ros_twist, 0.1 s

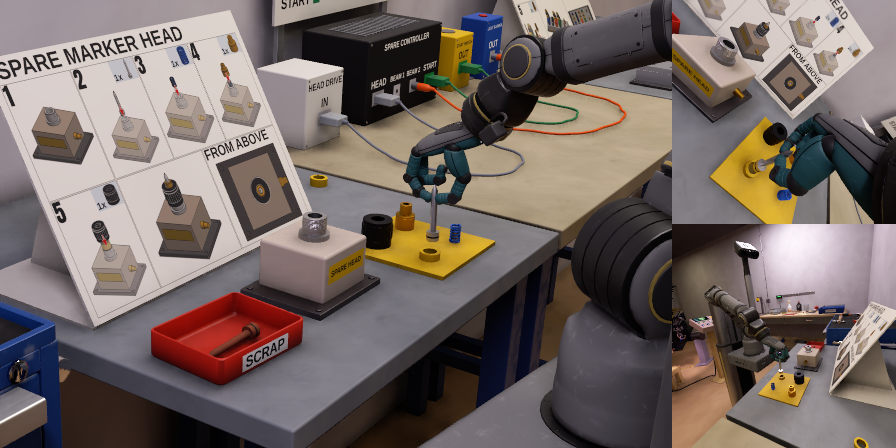R 410 -178 78, 1 0 -100, 99 12 0, 0, tips 14 30 90, 15 47 91, 5 36 56. Base. Camera -309 904 536, 59 -73 -36, -77 -64 5

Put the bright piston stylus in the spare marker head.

twist: {linear: {x: 0.030, y: 0.090, z: 0.159}, angular: {x: 0.00, y: 0.00, z: 0.00}}
gripper: {position: 0.000}
thumb: {thumb_x: 0.000, thumb_y: 0.000, thumb_z: 0.000}
index: {index_x: 0.000, index_y: 0.000, index_z: 0.000}
middle: {middle_x: 0.001, middle_y: 0.010, middle_z: -0.014}
cmd_vel: {linear: {x: 0.000, y: 0.000}, angular: {z: 0.00}}
